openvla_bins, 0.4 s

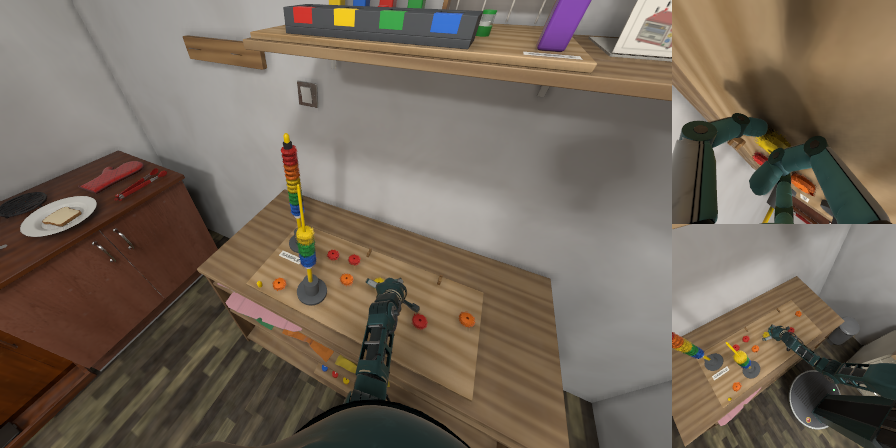R 167 240 922, -10 12 99, -86 49 -15, 48, tips 0 -30 141, -19 -11 99, -39 23 153. Base. Head 23 45. Camera 831, 0 -71 -70

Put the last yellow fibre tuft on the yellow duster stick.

125 107 108 128 128 123 57 128 128 128 128 128 128 128 128 128 128 128 128 128 128
